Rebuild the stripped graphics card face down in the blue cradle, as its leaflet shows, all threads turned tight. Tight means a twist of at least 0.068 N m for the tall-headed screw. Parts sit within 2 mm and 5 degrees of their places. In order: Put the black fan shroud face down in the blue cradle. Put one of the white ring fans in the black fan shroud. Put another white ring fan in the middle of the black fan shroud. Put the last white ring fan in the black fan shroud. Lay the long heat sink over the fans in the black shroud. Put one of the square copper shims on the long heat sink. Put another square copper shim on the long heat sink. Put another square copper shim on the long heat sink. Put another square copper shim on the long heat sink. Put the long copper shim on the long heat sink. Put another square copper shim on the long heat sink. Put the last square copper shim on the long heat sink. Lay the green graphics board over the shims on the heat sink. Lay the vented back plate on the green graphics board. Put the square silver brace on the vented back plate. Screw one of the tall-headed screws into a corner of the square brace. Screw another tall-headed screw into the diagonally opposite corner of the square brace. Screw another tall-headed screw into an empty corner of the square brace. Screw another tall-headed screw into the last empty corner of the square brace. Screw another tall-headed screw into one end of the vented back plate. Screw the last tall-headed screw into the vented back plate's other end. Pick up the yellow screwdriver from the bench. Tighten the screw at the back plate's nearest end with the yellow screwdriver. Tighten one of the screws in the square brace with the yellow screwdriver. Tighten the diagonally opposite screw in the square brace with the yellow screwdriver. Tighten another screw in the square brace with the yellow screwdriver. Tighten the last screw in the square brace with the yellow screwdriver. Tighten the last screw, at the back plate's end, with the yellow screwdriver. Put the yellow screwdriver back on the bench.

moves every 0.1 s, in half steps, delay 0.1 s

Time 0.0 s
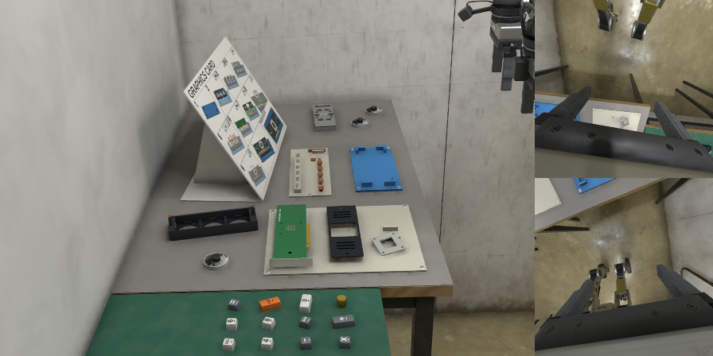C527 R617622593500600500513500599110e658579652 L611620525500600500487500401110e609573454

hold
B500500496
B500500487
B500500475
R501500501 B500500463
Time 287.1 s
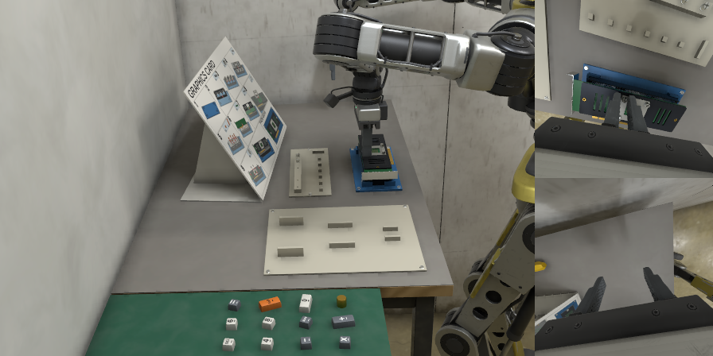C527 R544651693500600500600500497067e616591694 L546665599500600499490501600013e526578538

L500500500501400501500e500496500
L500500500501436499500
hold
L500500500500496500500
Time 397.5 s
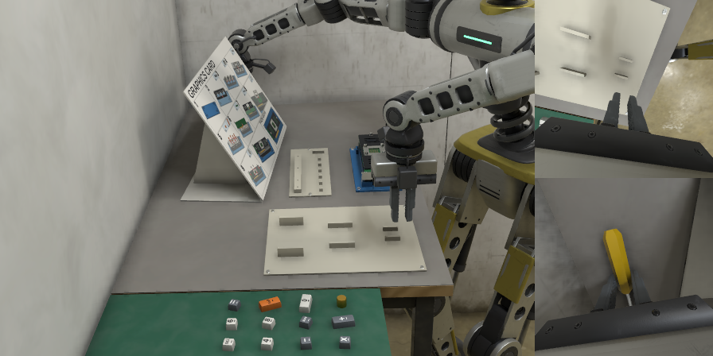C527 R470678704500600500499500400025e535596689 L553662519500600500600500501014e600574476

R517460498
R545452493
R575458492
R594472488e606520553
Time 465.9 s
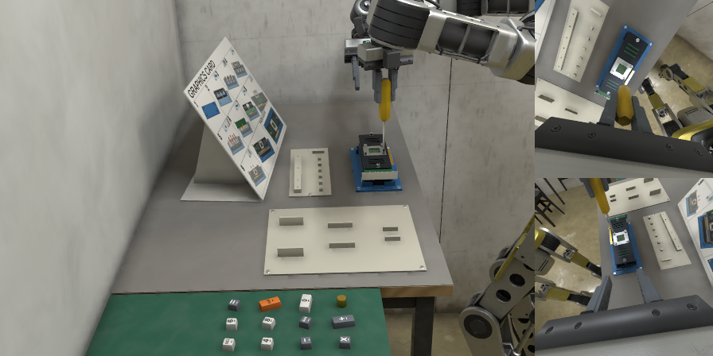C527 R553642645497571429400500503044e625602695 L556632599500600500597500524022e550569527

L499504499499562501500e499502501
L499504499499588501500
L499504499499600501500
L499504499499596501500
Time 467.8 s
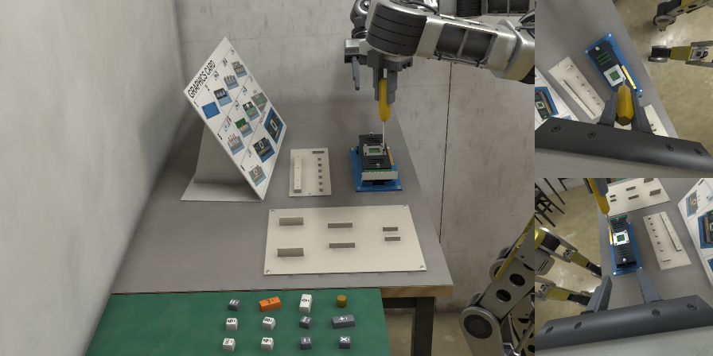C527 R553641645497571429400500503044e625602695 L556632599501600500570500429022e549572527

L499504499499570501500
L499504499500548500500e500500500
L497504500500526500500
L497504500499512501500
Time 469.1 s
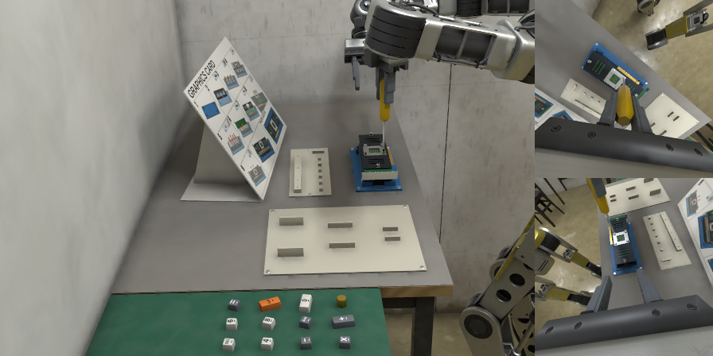C527 R553642645497571429400500503044e625602695 L556632599501600500538500408022e548573527

L499488499500496503500
L499492499500482503500
L499496496500466500500
L496496490500438500500
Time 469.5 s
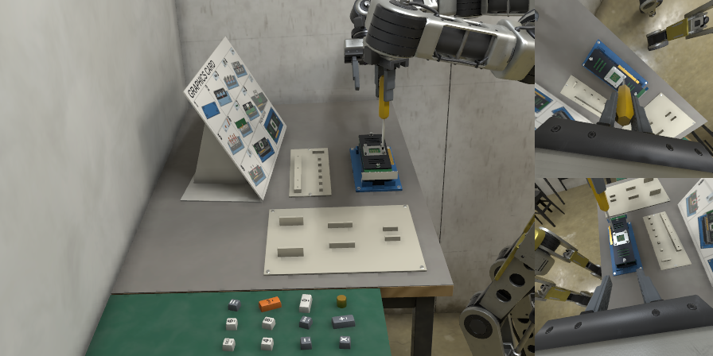C527 R553641645498571429400500503044e625602695 L555631598499600500544500410022e549572527

L495496486500412500500e509492486
L495498483500400500500e510490485
L495496483500396500500e509494483
L496496484500396500500e509494483
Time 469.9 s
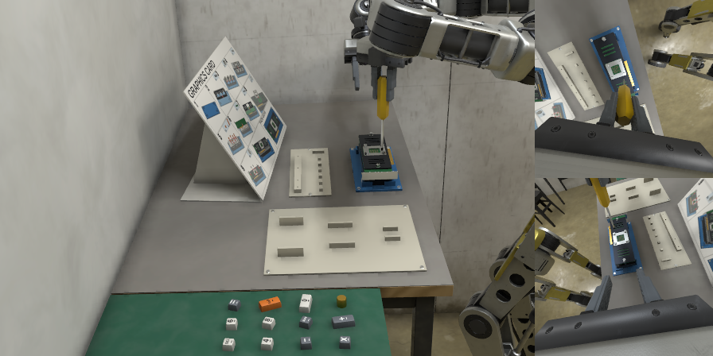C527 R553642645498571429400500503044e625602695 L554630596500600500587500450022e550571524

L496498484500396500500e509494486
L493496484500394500500e509496483
L493496484500394500500e509496483
L493498484500394500500e509496483
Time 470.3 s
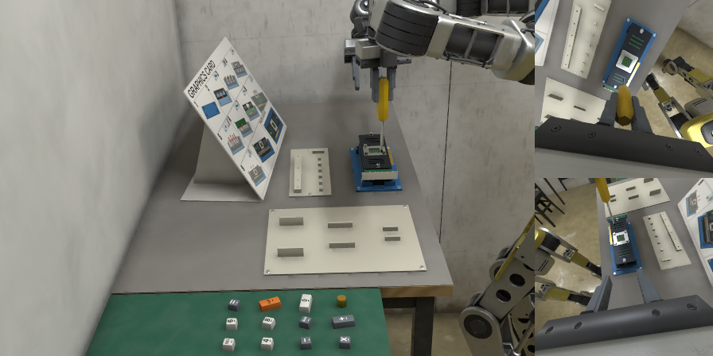C527 R552641645498571429400500503044e625602695 L553629592500600500596500527022e552570520

L495500483500394500500e509498483
L495502483500394500500e509500483
L495502486500394500500e507500487
L495502486500394500500e509498486
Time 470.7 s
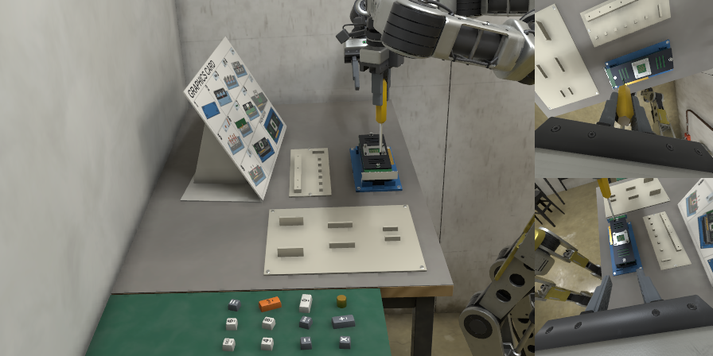C527 R552642645497571429400500503044e625602695 L552629588500600500547500588022e554570516

L495502483499394501500
L495502483500396500500
L495502483500398500500
L495502486500406500500e503514486
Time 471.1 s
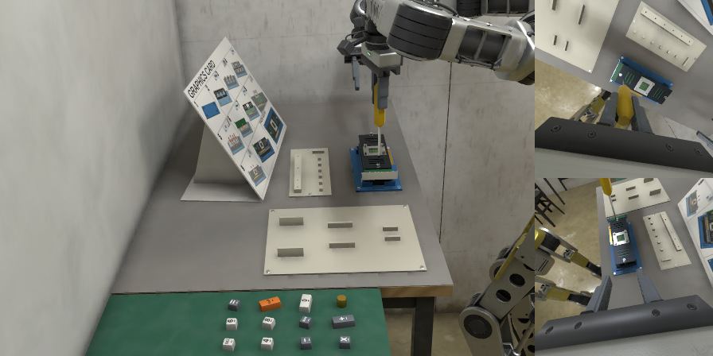C527 R553642645498571429400500503044e625603695 L551630585500600500470500595022e556570513

L496502490500420500500
L497502491500444500500
L497500494500466500500
L500500497500484500500
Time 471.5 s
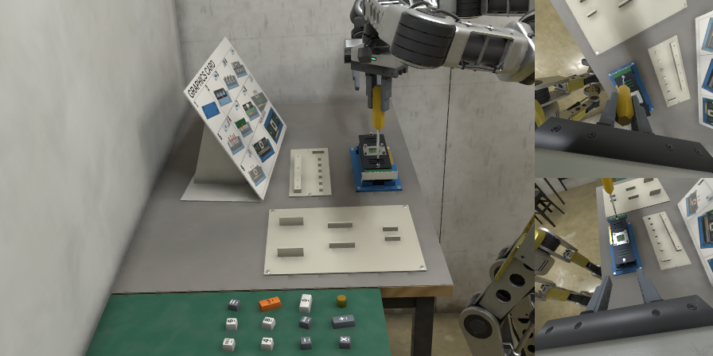C527 R552641645497571429400500503044e625602695 L550630583500600500424500565022e557572511

hold
L500500500
hold
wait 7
L503504500
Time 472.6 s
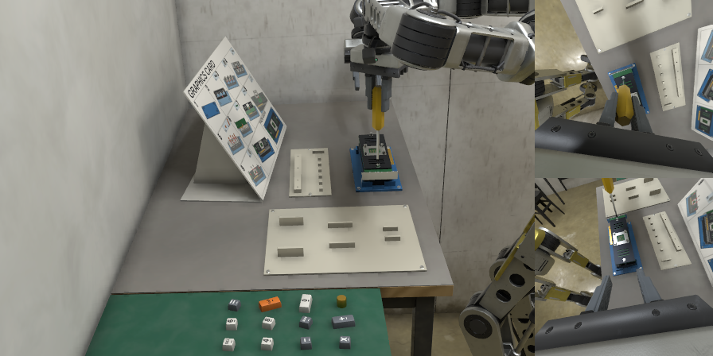C527 R552642645498571429400500503044e625602695 L550631582500600500418500557022e557573510

L503508500
L500508500
L500508500
L500506500
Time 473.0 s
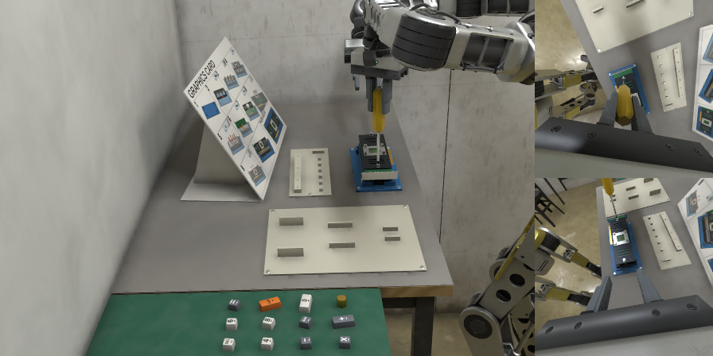C527 R552642645498571429400500503044e625602695 L550632582500600500418500557022e557573510

L500504500
L500506500
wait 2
L500506500500540500500
L500506500500582500500
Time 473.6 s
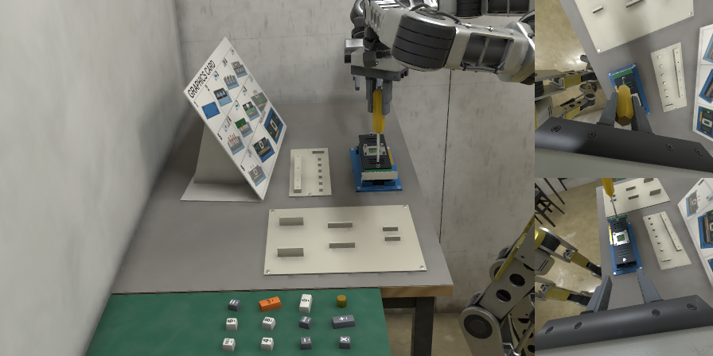C527 R553641645497571429400500503044e625602695 L550632582500600500418500557022e557573510

L500504500499598499500e497504503
L500504500499600499500
L500504500500602500500
L500504497500598500500e500506497
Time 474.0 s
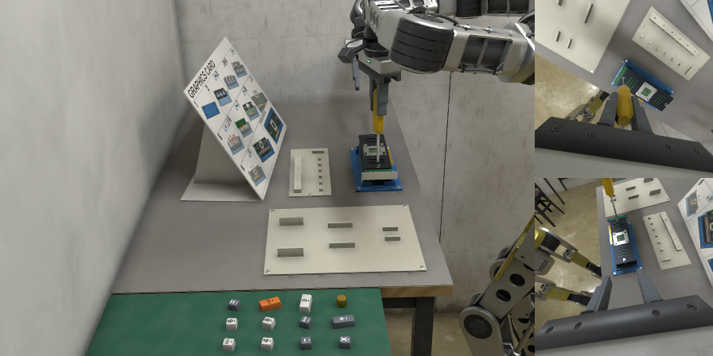C527 R553642645497571429400500503044e625602695 L550632582500600500480500598022e556574511

L500504497500574500500
L500504500499548499500
L500504500497536500500
L501504499499534501500
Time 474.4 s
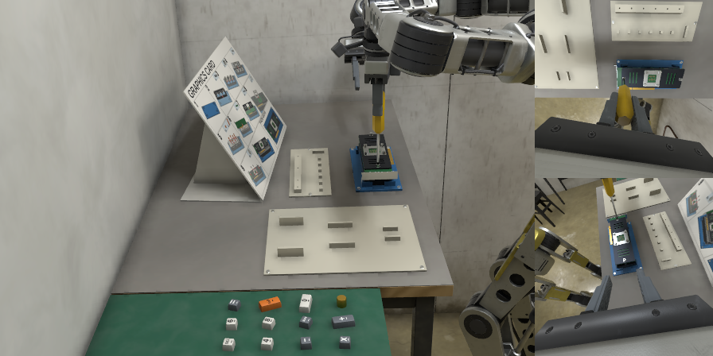C527 R553642645497571429400500503044e625602695 L550632582500600500528500596022e556575510

L500504497500534500500
L499504499499536499500
L499504499497536500500
L501504499499534501500
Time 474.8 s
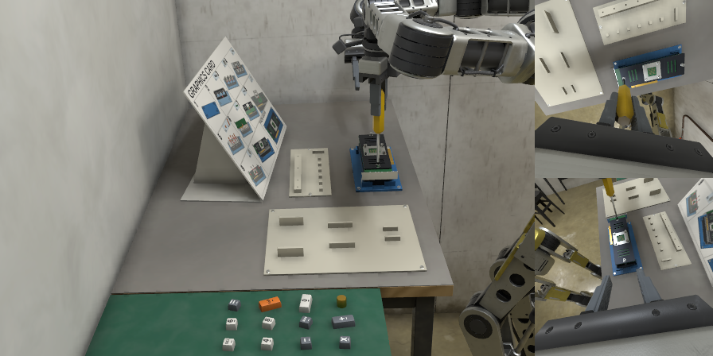C527 R553641645497571429400500503044e625602695 L550632582500600500549500587022e556576510

L500504497499534501500e501496501
L499504499499534499500
L499504499497534500500
L501504499499540501500
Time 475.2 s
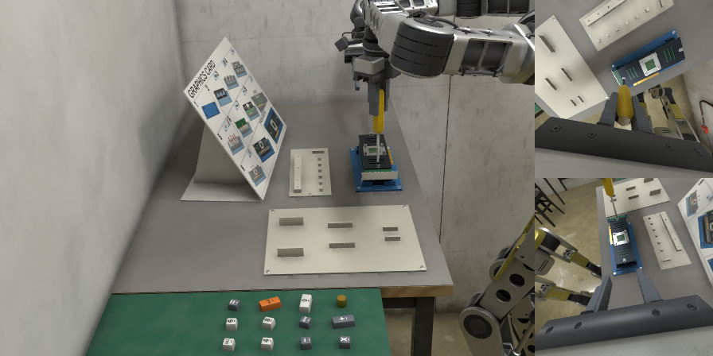C527 R553642645497571429400500503044e625603695 L550632582500600500571500571022e556576510

L500504497499564501500
L499504499499582501500
L499504499497570500500
L499504499499548501500e500496503
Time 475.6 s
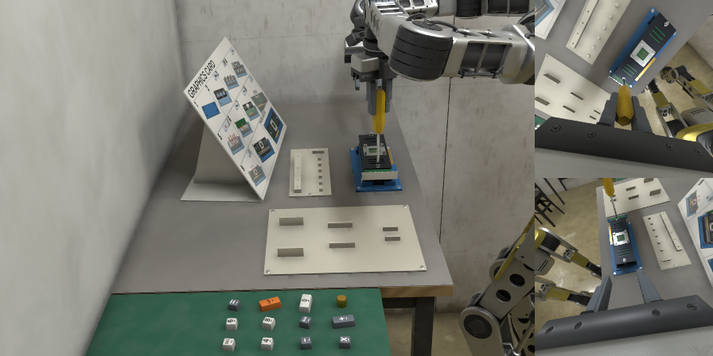C527 R553641645497571429400500503044e625602695 L550632582500600501595500531022e556577510

L499504499499538501500
L499504499499536501500
L499504499499536501500
L499504499499536501500
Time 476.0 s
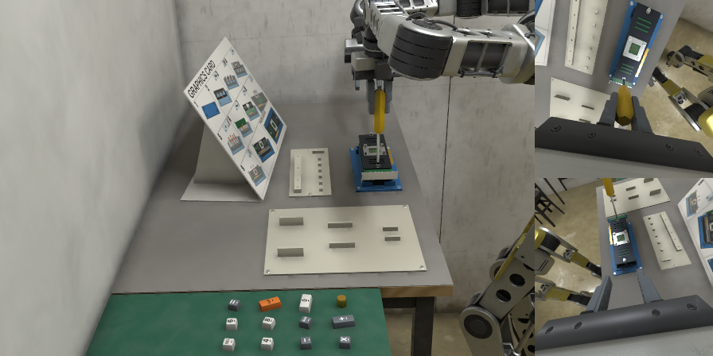C527 R553641645497571429400500503044e625602695 L550632582500600500600500504022e556577510

L500500500500492500500
hold
L500500500500490500500
hold
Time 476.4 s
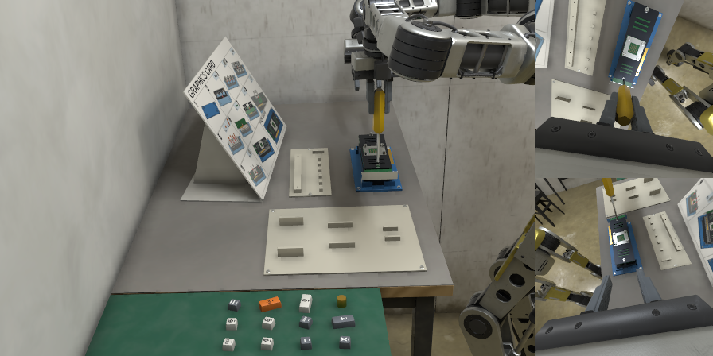C527 R552642645498571429400500503044e625602695 L550632582500600501600500504022e556577510

hold
L500500500500524500500
L500500500500546500500
L500500500500546500500
L500500500500540500500
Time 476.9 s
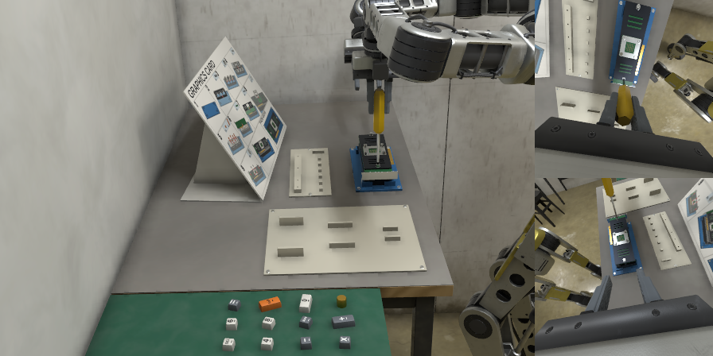C527 R552642645498571429400500503044e625602695 L550632582500600501599500488022e555578510

L500500500500528500500
L500500500500514500500
L500500500500510500500
L500500500500508500500
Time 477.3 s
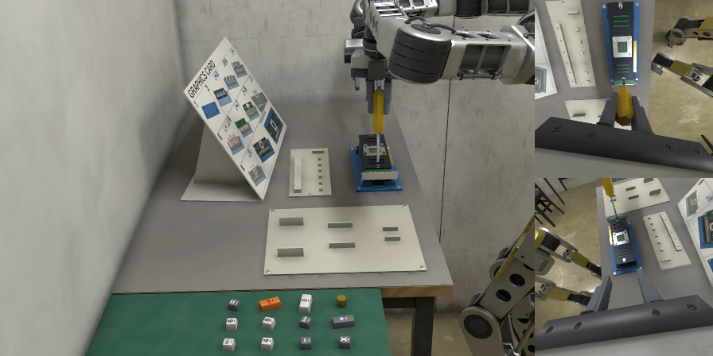C527 R552642645498571429400500503044e625602695 L550632582500600501595500469022e555578510

L500500500500508500500
L500500500500508500500e501492501
hold
hold
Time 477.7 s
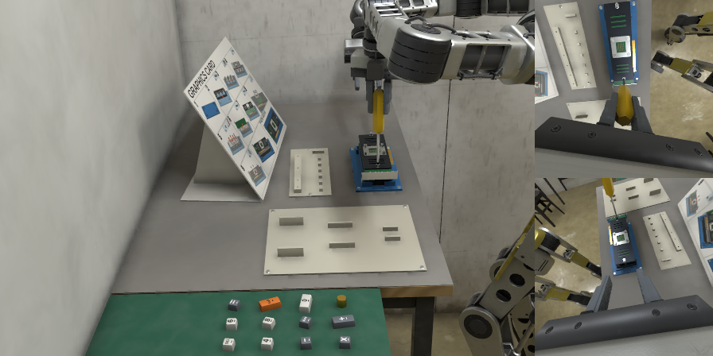C527 R552641645498571429400500503044e625602695 L550632582500600501593500464022e555578510

hold
hold
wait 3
L500500500500538500500
L500500500499574501500
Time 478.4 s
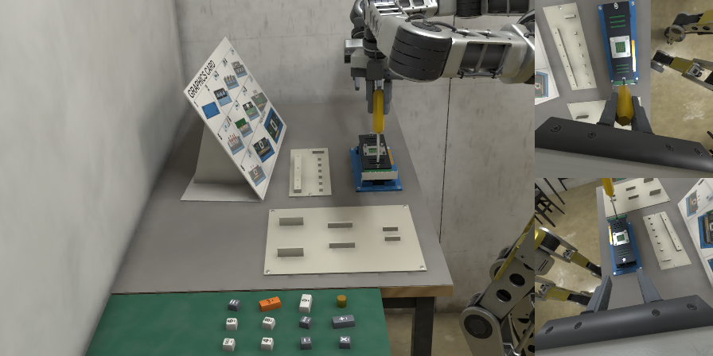C527 R552642645498571429400500503044e625602695 L550632582500600501593500463022e555577510

L500500500501586501500
L500500500501584501500
L499500501500568500500
L499500501499546501500e500494503
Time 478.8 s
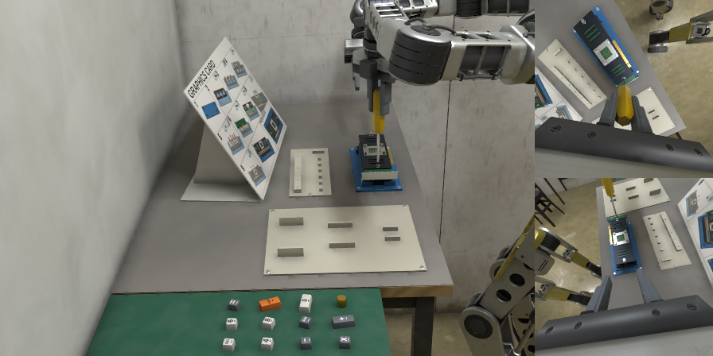C527 R553642645498571429400500503044e625602695 L550632582500600501564500423022e555579510

L500500500501524501500
L500500500501510501500
hold
L499500501
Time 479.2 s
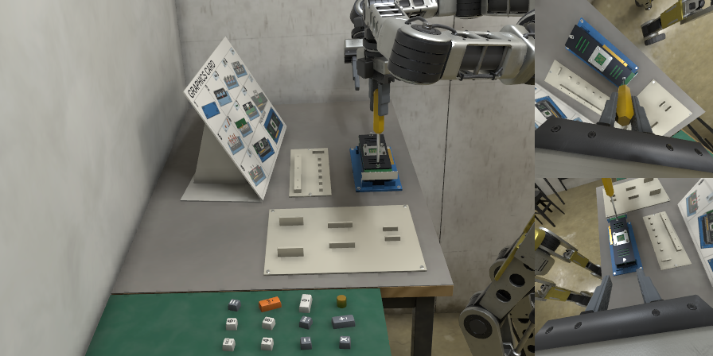C527 R553642645498571429400500503044e625602695 L550632582500600501541500409022e555579510

hold
hold
hold
L500500500501488501500
L500500500501476501500
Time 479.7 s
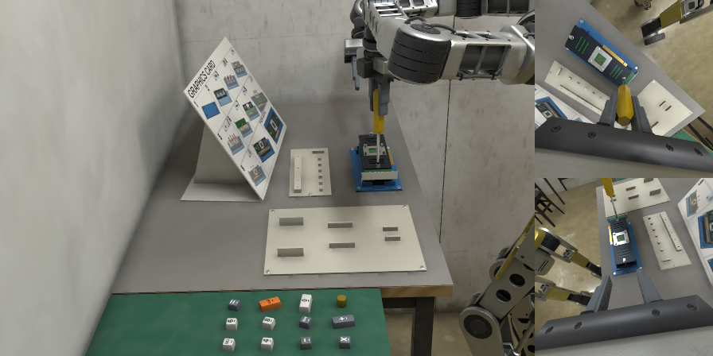C527 R553641645497571429400500503044e625602695 L550632582501600500540500408022e555578510

L499496501500482500500
L499492501
L500488500
L500486500501498501500
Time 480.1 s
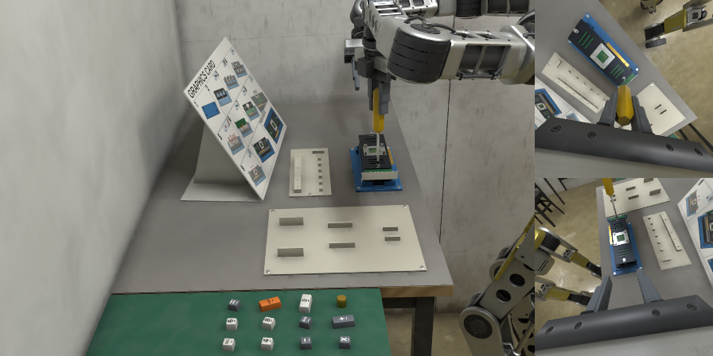C527 R552642645498571429400500503044e625602695 L550632582500600500550500413022e555578510

L500482506504496502500
L500480520508494500500
L502490551520488498500
L504504582531482495500
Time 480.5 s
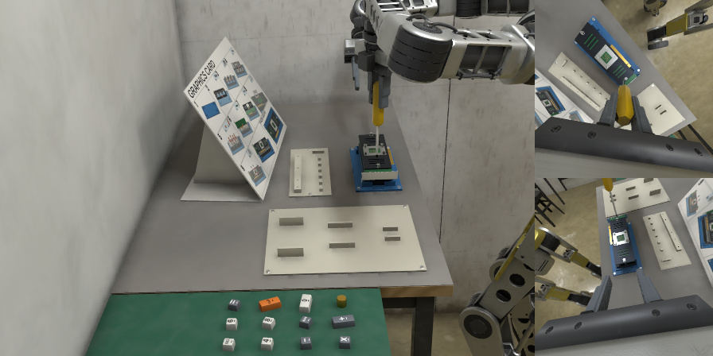C527 R552642645498571429400500503044e625602695 L550628584500600504552503415022e555577510

L505514598538478494500e487500521
L503520602543476493500e487504521
L503526602546474490500e485514519
L503532599544476488500e484518521
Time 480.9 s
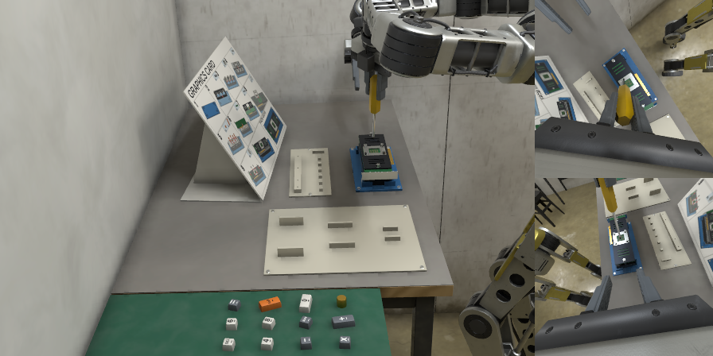C527 R553642645498571429400500503044e625602695 L551631604501595530565522428022e552577515

L505538595543478487500
L505540589541480485500
L504536576536482485500
L503530561530486488500
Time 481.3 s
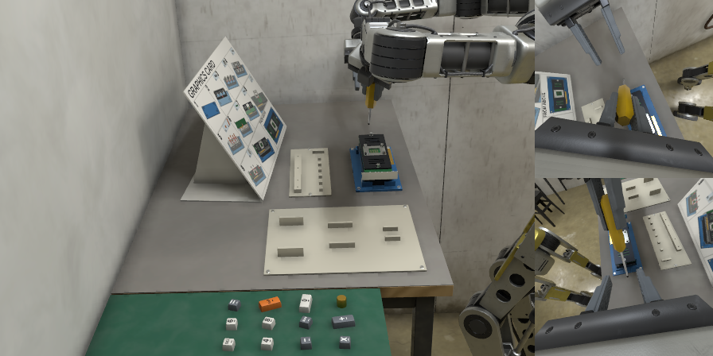C527 R552642645498571429400500503044e625602695 L552638625503581558579534449022e548582521

L502522542521492491500
L502514526513496493500
hold
L500502503503498500500
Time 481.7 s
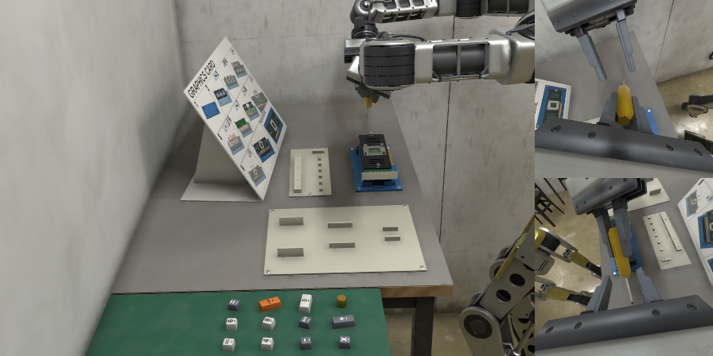C527 R552642645498571429400500503044e625602695 L552643635504571571585535460022e546587526

hold
hold
L501500499
hold
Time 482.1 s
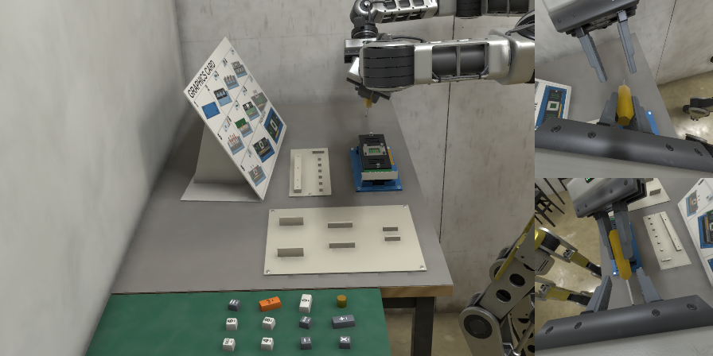C527 R552642645498571429400500503044e625602695 L552644635503570572585535462022e546588526

hold
hold
R500508492
R499518482
R498528472
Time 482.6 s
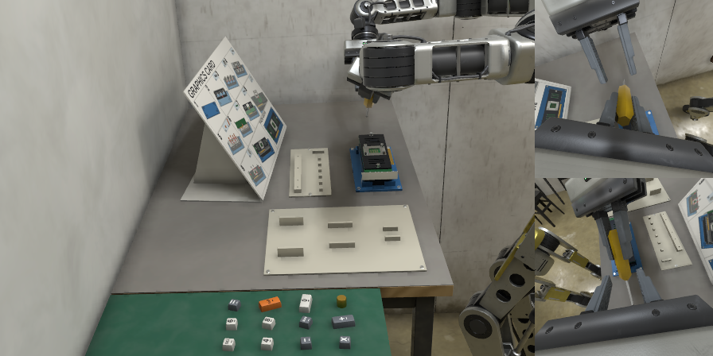C527 R552642645497571429400500503044e625603694 L552644635503570571585535462022e546588526

R497532467
R499528473501502499500
R500518483
R499508493
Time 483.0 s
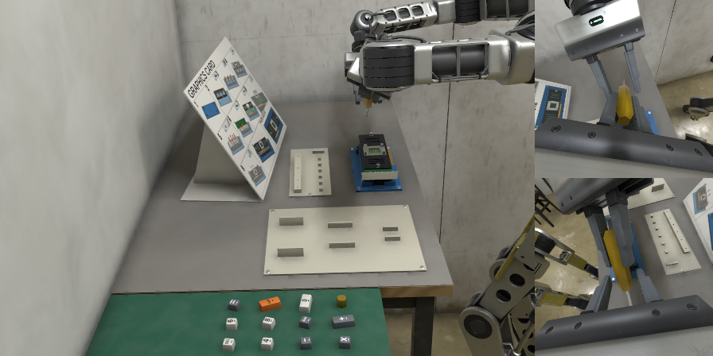C527 R552649638498571430400501504044e624606693 L552644635503570571585535462022e546588526

hold
R500500500
hold
R500498500500500500460
R500500500500500500460
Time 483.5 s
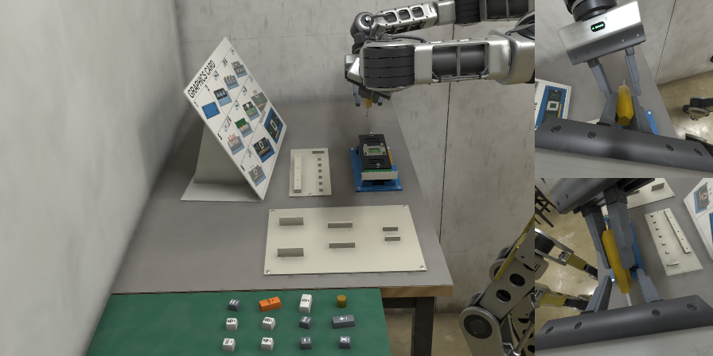C527 R552649638497571430400501504044e624606692 L552644635503570571585535462022e546588526

R500500500500500500464
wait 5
L501500501500500500520
hold
hold
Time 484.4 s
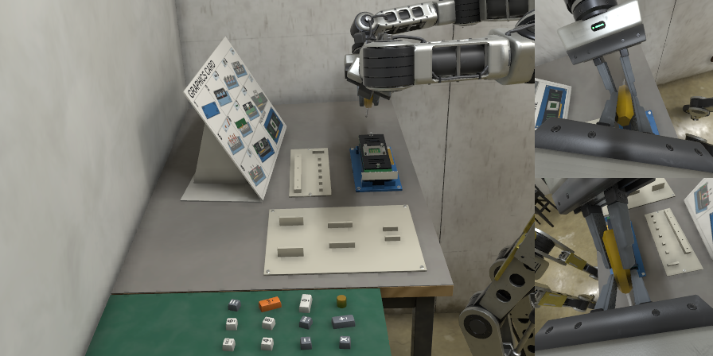C527 R552649638498571430400501504025e624606692 L552644635503570571585536462023e546588526

hold
L499494493
L498482483
L497464465
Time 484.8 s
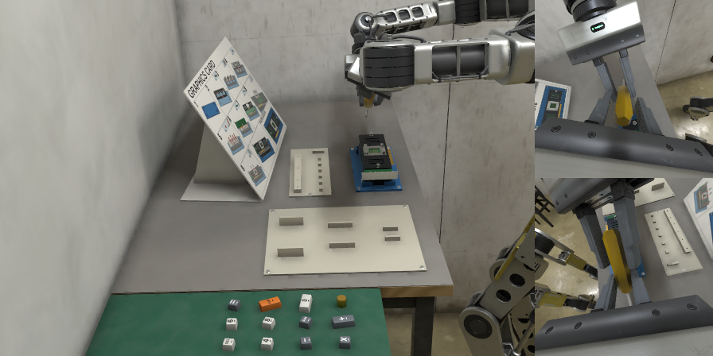C527 R552650638497571430400501504025e624606692 L552643635503570571585536462042e546587525

L497446445
L498440425497500500500
L498448414492500500500
L497466404483500500500
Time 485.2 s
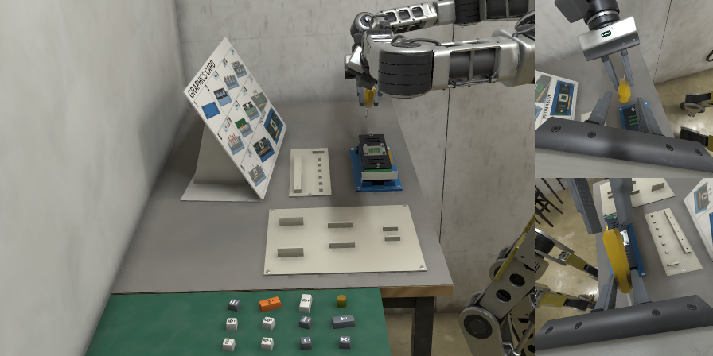C527 R552649638497571430400501504025e624606692 L551633623503570571585535462042e552586512

L497488395475500499500
L497502390470502501500
L496506388467502501500
L495506394469500502500
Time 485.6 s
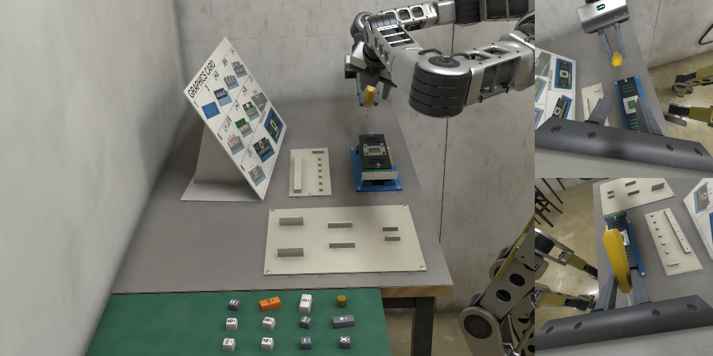C527 R552649638497571430400501504025e624606692 L551629601502581559585529456042e563590498

L497504407472500502500
L498504425477500499500
L497504450486500500500
L498502474492500500500
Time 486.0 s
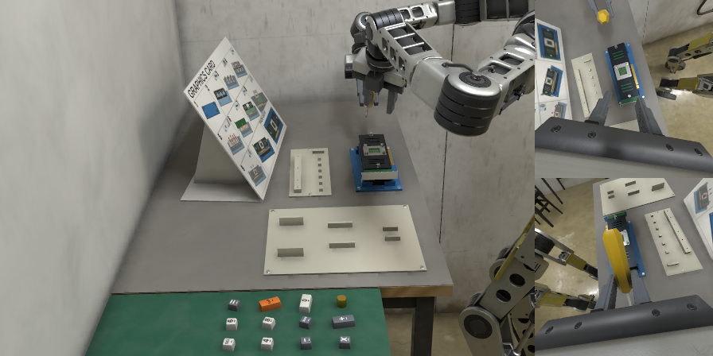C527 R552649638497571430400501504025e624606692 L550629581502591542585521451042e571594490

hold
hold
L500500500
hold
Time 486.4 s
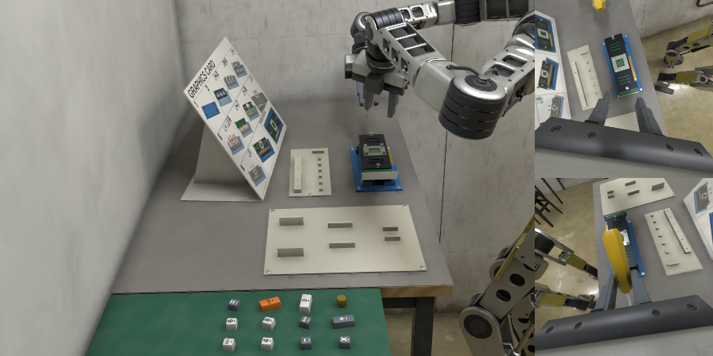C527 R552649638497571430400501504025e624606692 L550630577502592539585519450042e573594490

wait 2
R501500501501498501500
R506502503506496503500
R511508506513494505500
R517512509521492508500
R521514510525488509500
